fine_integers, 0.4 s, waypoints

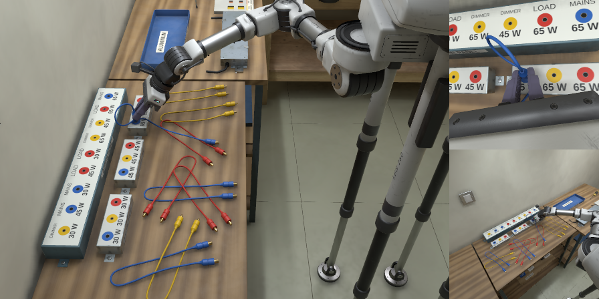R 833 -144 884, 61 13 -78, 19 -98 -1, 13. Base. Camera 516 976 1804, 3 -73 -69, -100 -4 -1
83345,-14449,88439,-28859,-2799,-10115,1348,0,0,0

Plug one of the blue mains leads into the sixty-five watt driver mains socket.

83335,-14441,86598,-28933,-2787,-9969,0,-35,27,2
